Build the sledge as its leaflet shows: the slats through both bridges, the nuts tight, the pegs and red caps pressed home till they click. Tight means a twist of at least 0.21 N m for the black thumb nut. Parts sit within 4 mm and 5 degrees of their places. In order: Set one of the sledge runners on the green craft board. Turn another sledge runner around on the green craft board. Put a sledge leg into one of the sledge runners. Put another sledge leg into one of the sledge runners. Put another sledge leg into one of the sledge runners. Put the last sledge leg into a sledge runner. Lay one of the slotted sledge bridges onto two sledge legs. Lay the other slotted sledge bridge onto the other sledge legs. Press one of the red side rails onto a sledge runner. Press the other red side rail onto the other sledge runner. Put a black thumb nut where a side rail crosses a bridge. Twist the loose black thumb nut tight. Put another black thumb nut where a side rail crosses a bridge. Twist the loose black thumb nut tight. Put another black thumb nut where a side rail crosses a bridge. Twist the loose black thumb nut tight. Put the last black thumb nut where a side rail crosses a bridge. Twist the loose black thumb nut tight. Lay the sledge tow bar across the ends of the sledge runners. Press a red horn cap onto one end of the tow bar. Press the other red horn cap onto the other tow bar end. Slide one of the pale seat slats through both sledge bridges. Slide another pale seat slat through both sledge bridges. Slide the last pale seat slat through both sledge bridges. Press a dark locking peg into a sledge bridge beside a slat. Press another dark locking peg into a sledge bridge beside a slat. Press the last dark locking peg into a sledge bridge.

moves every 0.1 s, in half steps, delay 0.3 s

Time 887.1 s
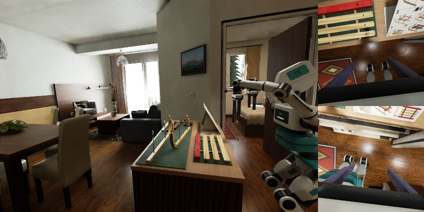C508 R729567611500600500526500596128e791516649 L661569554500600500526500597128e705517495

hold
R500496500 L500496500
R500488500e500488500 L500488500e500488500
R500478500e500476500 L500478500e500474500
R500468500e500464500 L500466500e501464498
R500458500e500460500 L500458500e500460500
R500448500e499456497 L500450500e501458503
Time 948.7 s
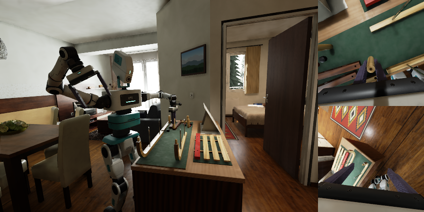C508 R419516440541591508410541486128e341493476 L535596619500600500449500414026e505527688

L533430429e550468430
L533430429
L533430429
L534432427
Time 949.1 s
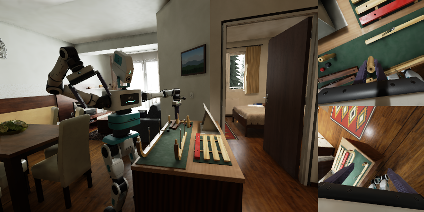C508 R419516440541591508410541486128e341492476 L543581604500600500449500414026e518523674

L535442423
L535456423
L530476438
L522492459
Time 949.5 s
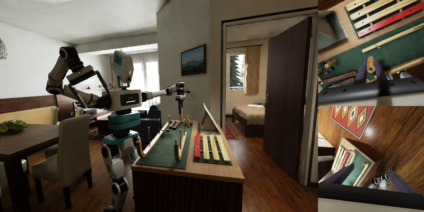C508 R419516440541591508410541486128e341493476 L550565588500600500449500414026e528516657

L511500478
L506500489
hold
hold
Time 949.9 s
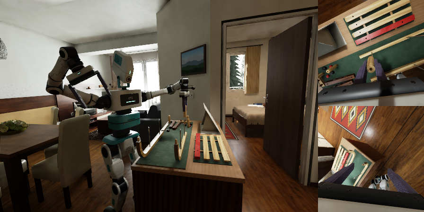C508 R419517440541591508410541486128e341493476 L557559573500600500449500414026e532512641

hold
hold
hold
L492508504
L485514508
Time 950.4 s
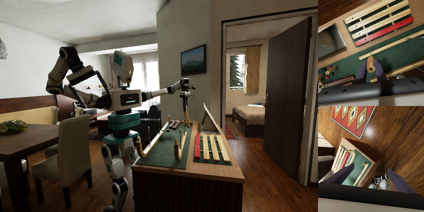C508 R419516440541591508410541486128e341493476 L557559573500600500449500414026e532512641

L485516508
L487516506
L494516504
L499514502
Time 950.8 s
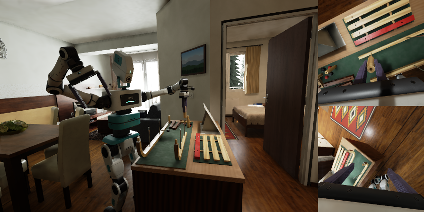C508 R419516440541591508410542486128e341493476 L555561574501600500449500414026e531513643

L500510500
hold
hold
L500498500
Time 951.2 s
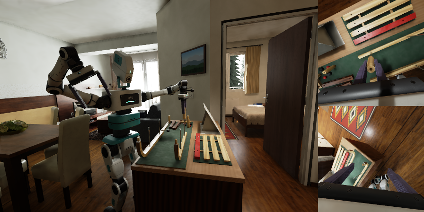C508 R419516440541591508410541486128e341493476 L554564574500600500449500414026e531514644

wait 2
L500518500
L500540500
L500562500
L500578500e501524511
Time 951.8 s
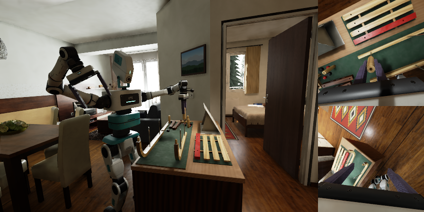C508 R419516440541591508410541486128e341493476 L554565574501600500449500414026e531514644

L500588500e500522506
L500588500
L500582500
L500574500
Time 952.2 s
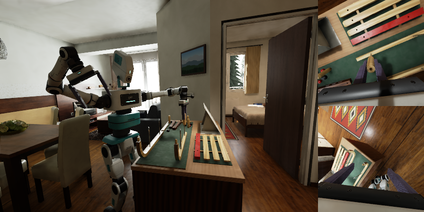C508 R419516440541591508410541486128e341492476 L554580574500600500449500414026e532519645

L500558500
L500538500
L500526500
L500520500
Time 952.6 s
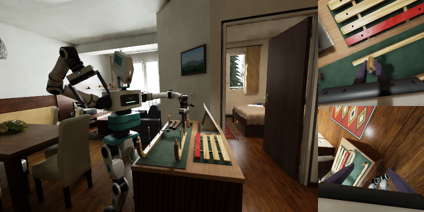C508 R419516440541591508410541486128e341493476 L554597574500600500449500414026e532525646

L500510500
hold
hold
L500500500500500500515
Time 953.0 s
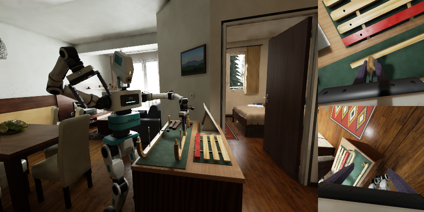C508 R419516440541591508410541486128e341493476 L554603574500600500449500414026e532527646

hold
hold
hold
hold
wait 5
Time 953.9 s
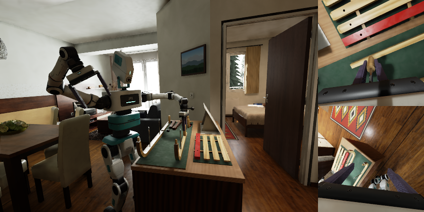C508 R419516440541591508410541486128e341493476 L554603574500600500449500414038e532527646

L500472500
L500442500
L499416502
L501404504
L503400509500496500500
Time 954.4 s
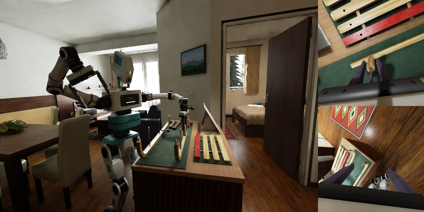C508 R419516440541591508410541486128e341493476 L554601574500600500449500414041e532527646

L505410518502494501503
L513440540502490501500
L518472562500482500500
L526500584499476502500
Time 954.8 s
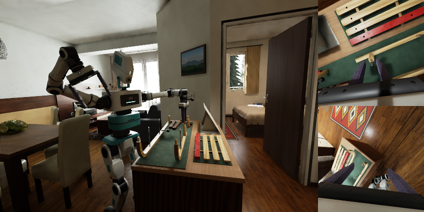C508 R419517440541591508410541486128e341493476 L554581575501600500450500413041e531520647

L530516596500474500500
L531524600502472501500
L529526600502472501500
L529528600500472500500
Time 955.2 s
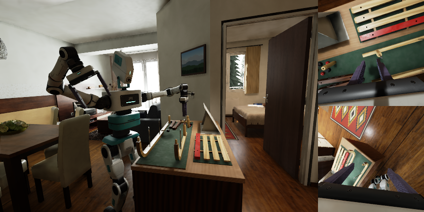C508 R419516440541591508410542486128e341493476 L558573588500600500462500408044e528519656

L529528600500472500500
L531526600502474501500
L531526600502474501500
L530526598500472500500
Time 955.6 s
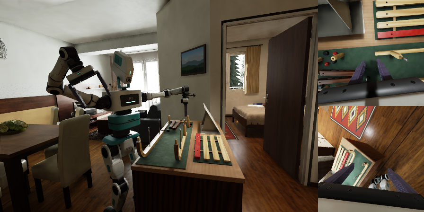C508 R419516440541591508410542486128e341493476 L565578610500600500482500402044e521523671

L530526598501472498500
L530526598501472498500
L527526593500474500500
L521520572502480501500
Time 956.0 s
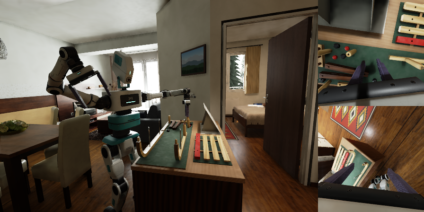C508 R419516440541591508410542486128e341493476 L571584632499600500503500400044e514526680

L514512547503488499500
L509506524501494498500
L503502511
hold
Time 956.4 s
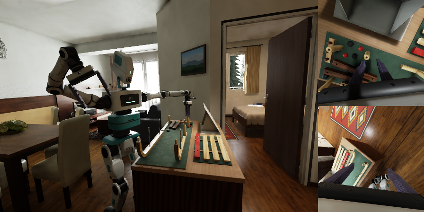C508 R419516440541591508410542486128e341493476 L577590652499600500522500403044e510527684

L500500500
hold
hold
hold
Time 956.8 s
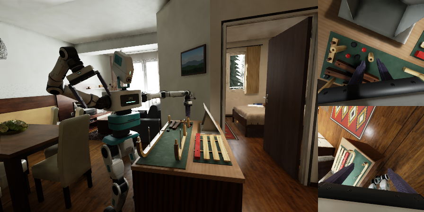C508 R419516440541591508410542486128e341493476 L578590656500600500525500403044e509527685

L504520499502498501500
L506542500
L504560499
L502568501
L500562500
L500550500
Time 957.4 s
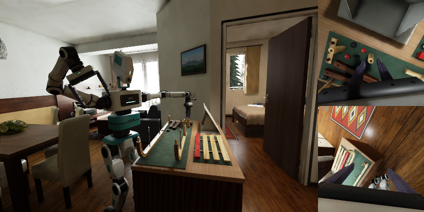C508 R419516440541591508410541486128e341493476 L579595655500600501526501403044e510527684

L500528500
hold
hold
L500500500500500500460
